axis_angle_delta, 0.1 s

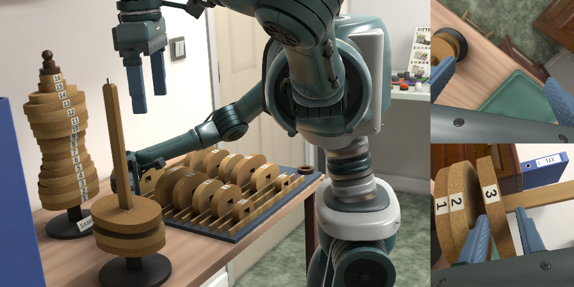R 482 40 170, -32 95 -1, 1 1 100, 33. L 316 327 468, 0 0 -100, 0 100 0, 110. Base. Camera 64 1143 654, 18 -94 -31, -98 -16 -8

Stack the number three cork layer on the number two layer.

right position: 0.8 -2.9 0.7; rotation: -0.67 -0.22 0.71 0.7; gripper: 3.3
left position: 0.0 0.0 0.0
base: 0.0 0.0 0.0
